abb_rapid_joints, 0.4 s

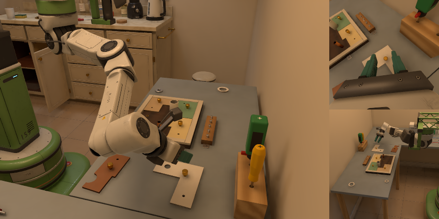R joints 25 92 114 54 106 108 -137, 901 -338 109, 36 65 -67, 87 -49 0, 42. Torso joints 299. Base. Camera 1011 -892 560, -24 84 -48, 96 27 0
MoveAbsJ [24.8,92.2,114.3,54.3,105.7,107.8,-136.6], vmax, fine, tool0;
g_MoveTo 42.0;
Set_torso [298.8];
Set_base [0.0,0.0,0.0];

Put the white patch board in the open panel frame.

MoveAbsJ [21.6,92.7,112.3,60.1,107.2,106.8,-136.2], vmax, fine, tool0;
Set_torso [297.5];
